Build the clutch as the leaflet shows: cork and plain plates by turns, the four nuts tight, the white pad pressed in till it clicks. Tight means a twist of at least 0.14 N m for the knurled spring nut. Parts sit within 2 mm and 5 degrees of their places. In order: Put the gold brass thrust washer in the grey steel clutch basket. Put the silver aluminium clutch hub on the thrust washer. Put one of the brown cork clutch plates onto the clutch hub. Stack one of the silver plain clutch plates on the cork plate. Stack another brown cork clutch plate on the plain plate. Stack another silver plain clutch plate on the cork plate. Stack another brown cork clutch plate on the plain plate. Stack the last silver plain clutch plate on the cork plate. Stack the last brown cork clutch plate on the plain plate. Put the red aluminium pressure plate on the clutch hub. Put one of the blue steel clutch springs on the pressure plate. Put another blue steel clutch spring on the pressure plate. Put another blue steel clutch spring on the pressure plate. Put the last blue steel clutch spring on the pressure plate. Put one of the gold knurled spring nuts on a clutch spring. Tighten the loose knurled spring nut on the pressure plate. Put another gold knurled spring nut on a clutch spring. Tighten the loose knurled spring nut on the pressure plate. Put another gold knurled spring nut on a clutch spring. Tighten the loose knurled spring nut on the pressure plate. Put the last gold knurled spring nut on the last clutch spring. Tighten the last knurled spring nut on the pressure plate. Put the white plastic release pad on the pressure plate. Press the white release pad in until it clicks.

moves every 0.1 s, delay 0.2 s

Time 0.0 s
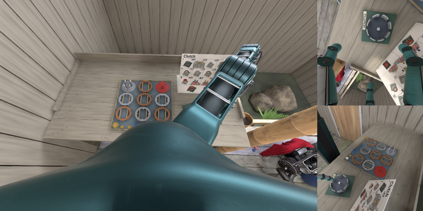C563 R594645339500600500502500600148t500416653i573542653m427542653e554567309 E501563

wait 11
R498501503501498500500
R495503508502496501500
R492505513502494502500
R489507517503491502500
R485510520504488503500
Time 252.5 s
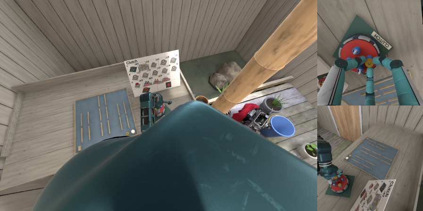C563 R493696342500600499444499417022t500479652i514508651m481511652e486641263 E447563

Ri497498498
hold
Ri496498498
Rt500503500i502501501m502499500
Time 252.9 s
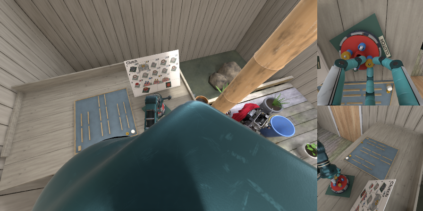C563 R494696342500600500474500404021t500479652i513508651m483510652e488642259 E447563

Rt500505500i503502501m503498500
Rt500505500i503502501m503498500
R500500500500501500500t500501499i499500500m501499499
R500500499500503500500t500503498i494497498m505497497
R500500499500506500500t500502498i495497498m504498497
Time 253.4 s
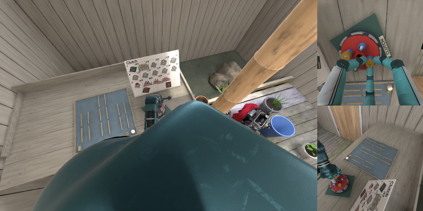C563 R494696342500600500473500404020t500482653i516509652m484509652e488642259 E447563

R500500500500513500500t500504498m504497498
R500500500499527500500t500505498i495497498m505497498
R499500500499540500500t500506498i494497498m506496498
R499499500500547500500m507496497
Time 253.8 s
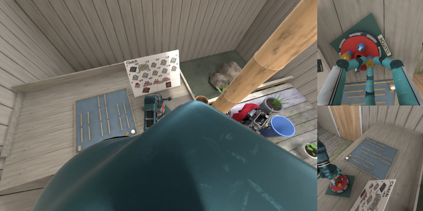C563 R494696342500600500463500407018t500482652i514508651m485509651e488642259 E447563

R500499500500548499500t500506497i493496496m508495496
R500500500500547499500t500507497i492495496m509494496
R500500500500547500500i491495496m510494495
R500499501500548500500t500507497
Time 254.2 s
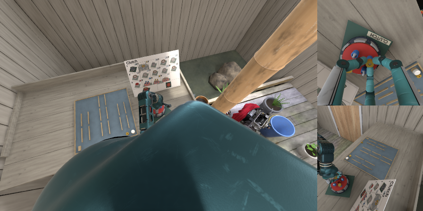C563 R494696342500600500414500449017t500483652i514508651m485509652e485639267 E447563

R500499501500547500500m509494495
R500499501500547500500
R501500500499543500500
R501499500499526500500
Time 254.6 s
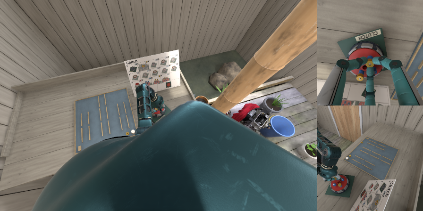C563 R494696342500600501401500517016t500483652i513508652m485508652e483634279 E447563

hold
Rt500506498i493496496m507495496
Rt500504498i494497497m506496497
Rt500503499i496498498m504497498
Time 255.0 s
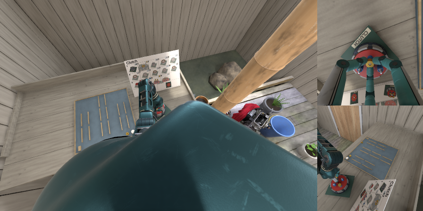C563 R494696342501600500416501555016t500483652i513508652m485508652e484630286 E447563

R500500500500499500500t500501499i499499499m501499499
R500500500500493500500t500499500i501500500m500500499
R500500500500476500500m499501500
R500500500500459500500t500498500i501501500m498501500
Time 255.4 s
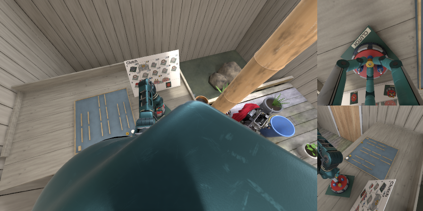C563 R494696342500600500416500554018t500483652i514508652m485509652e484630286 E447563

R500500499500452500500
R500500499501451500500
R500500499501451500500
R500500499500451500500i501501500
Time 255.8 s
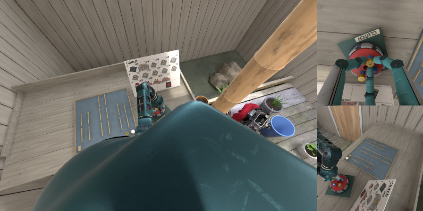C563 R494696342500600499400500505022t500481652i516509652m483510652e484635278 E447563

R500500500500451500500
R500501500500451500500t500499500i502501500
R500501499501451500500m499501500
R501500499501455500500t500499500
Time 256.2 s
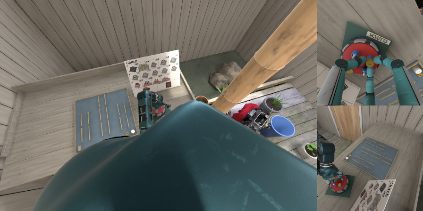C563 R494696342500600499423500437023t500480652i517510652m483510652e486640265 E447563

R501499500501473500500m499501501
hold
hold
hold
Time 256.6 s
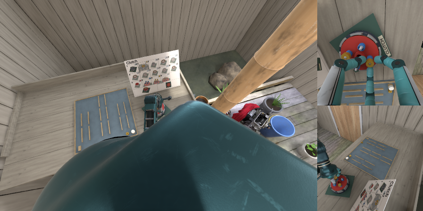C563 R494695342500600500472500404025t500479652i518510652m482511652e488642259 E447563

hold
hold
R500501498
hold
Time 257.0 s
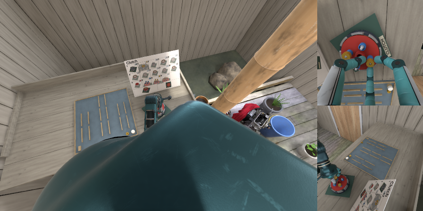C563 R494696342500600500473500404026t500479652i518510652m481511653e488642259 E447563

hold
Rm501499500
Rt500504501i497498501m505497500
hold
R500499500500501500500t500505500i496498500
R500500500500502500500t500502498i497498498m503498498
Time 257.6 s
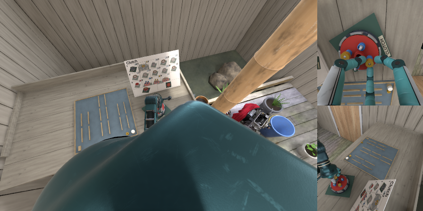C563 R494696342500600500473500404024t500480652i518510652m483510653e488642258 E447563

R500500500500506500500t500505497i494497496m507496496
R500500499500512500500t500507496i493496495m509495494
R500500499499525500500t500506497i495497497m507496496
R500499500499539500500i496498498
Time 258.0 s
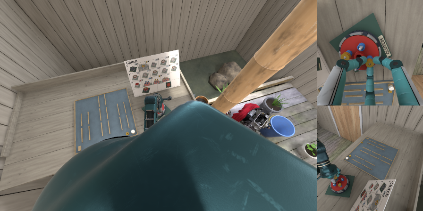C563 R494696342500600500468500405018t500482652i514508652m485508652e488642259 E447563

R500499500500546500500
R500499500500547500500t500507497i495497497m508495496
R500499500500548500500i493496497
R500499500500548500500t500508497m509494495
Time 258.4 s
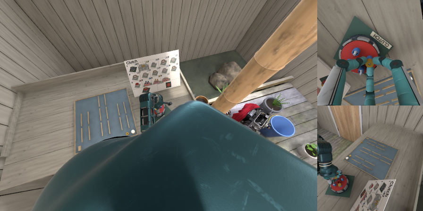C563 R494696341500600500426500433017t500483652i514508651m486508652e486640264 E447563

R500499500500547500500
R500499500499547500500
R500499499499547500500i493496496
R500499499499544500500
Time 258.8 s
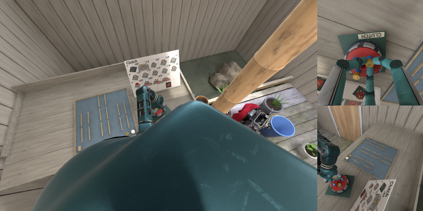C563 R494696342499600501400500498016t500483652i514508651m486508652e484636275 E447563

R500499499499527500500
R500498499500510500500
Rt500506497i495497497m508495496
Rt500505498i496497498m507495497
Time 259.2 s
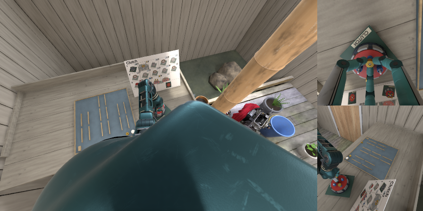C563 R494696341500600500416500554016t500483652i514508651m486508652e484630285 E447563

Rt500504498i496498498m506496497
R500499499499498500500t500501500i499499500m502499499
R500499499500494500500t500499500i501500500m500500499
R500500499500477500500t500499500m499500500
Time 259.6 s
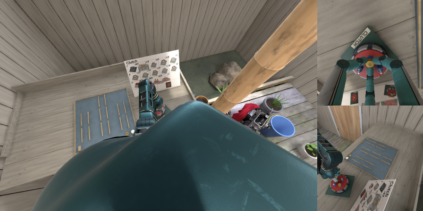C563 R494696341500600500417500555017t500483652i514508651m485508652e484630285 E447563

R500500499500460500500t500498499i501501499m499501499
R500499500500452500500t500498500
R500500500501451500500i501501500
R500500500501451500500
